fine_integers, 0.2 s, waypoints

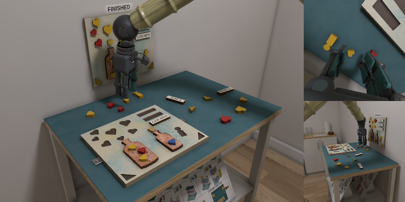R 840 45 64, 8 2 -100, -30 95 -1, 44. Base. Camera 157 582 477, 63 -62 -47, -71 -70 -2
83996,4483,6412,-4730,30244,75,4444,0,0,0

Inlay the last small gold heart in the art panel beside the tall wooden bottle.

84294,4764,6385,-9866,29256,238,4444,3,1,-2
